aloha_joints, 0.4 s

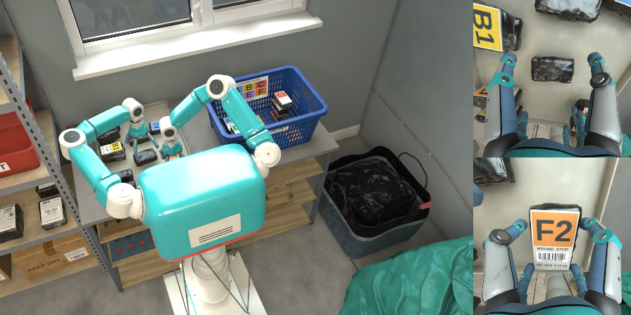R joints 128 17 -115 98 -54 48 38, 376 25 76, 1 0 -100, -71 -70 -1, 98, tips 0 -56 124, 59 0 123, 0 55 123, -53 0 123. L joints 94 46 -79 93 -82 85 32, 493 139 119, 0 0 -100, 83 -56 0, 126, tips 0 73 123, 73 0 123, 0 -73 123, -73 0 123. Torso joints 335. Base. Camera -848 212 1447, 62 -25 -75, -37 -93 0
[1.649, 0.804, -1.383, 1.618, -1.433, 1.489, 0.555, 1.00, 0.000, 0.073, 0.123, 0.073, 0.000, 0.123, 0.000, -0.073, 0.123, -0.073, 0.000, 0.123, 2.240, 0.303, -2.010, 1.713, -0.951, 0.833, 0.670, 0.78, 0.000, -0.056, 0.124, 0.059, 0.000, 0.123, 0.000, 0.055, 0.123, -0.053, 0.000, 0.123, 0.335, 0.000, 0.000, 0.000]

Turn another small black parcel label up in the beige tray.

[1.587, 0.787, -1.415, 1.623, -1.492, 1.431, 0.522, 0.94, 0.000, 0.068, 0.124, 0.067, 0.000, 0.125, 0.000, -0.067, 0.124, -0.067, 0.000, 0.125, 2.152, 0.289, -1.989, 1.713, -1.067, 0.831, 0.755, 0.66, -0.001, -0.044, 0.124, 0.040, -0.004, 0.124, -0.004, 0.036, 0.123, -0.028, -0.004, 0.121, 0.336, 0.000, 0.000, 0.000]
